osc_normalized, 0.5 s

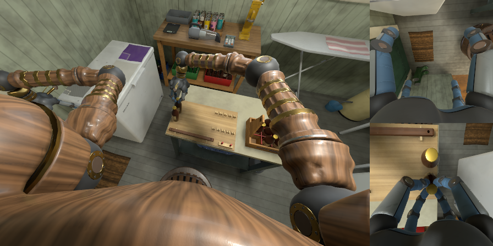R 647 172 162, -28 8 -96, 74 66 -16, 20, tips 0 -19 179, 20 0 179, 0 21 179, -21 0 179. L 334 811 236, -1 0 -100, 61 -80 0, 195, tips 0 110 179, 110 0 179, 0 -110 179, -110 0 179. Base. Camera 101 16 883, 45 9 -89, 19 -98 0

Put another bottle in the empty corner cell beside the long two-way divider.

[0.016, -0.259, 0.335, -0.008, -0.016, 0.098, 0.95, 0.000, 0.006, -0.006, -0.010, 0.003, -0.010, 0.000, -0.010, -0.009, 0.006, -0.006, -0.010, 0.000, 0.000, 0.000, 0.000, 0.000, 0.000, -1.00, 0.000, 0.000, 0.000, 0.000, 0.000, 0.000, 0.000, 0.000, 0.000, 0.000, 0.000, 0.000, 0.000, 0.000, 0.000]
